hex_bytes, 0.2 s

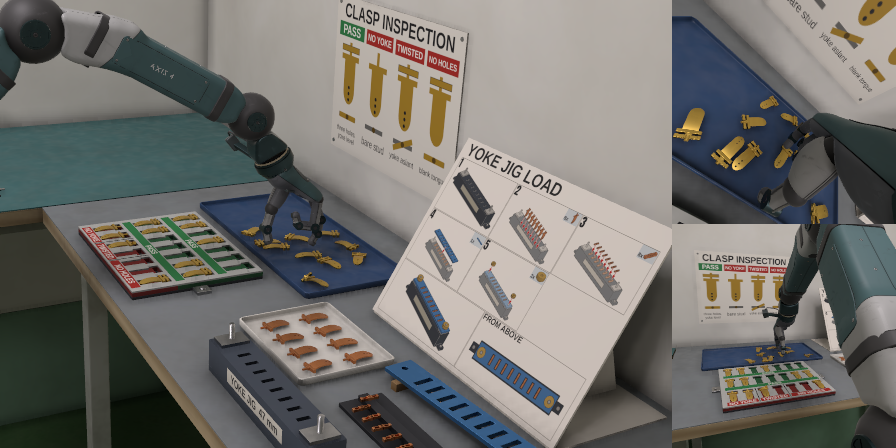R -41 636 1601, -12 99 -9, 91 15 39, 44, tips 16 6 122, 15 86 122, 6 44 74. Base. Camera 672, 2 35 94, 100 -6 0

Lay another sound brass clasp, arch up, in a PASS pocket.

7888F886570E74A760ACE80884D7BA8007D17BE800800800800800800
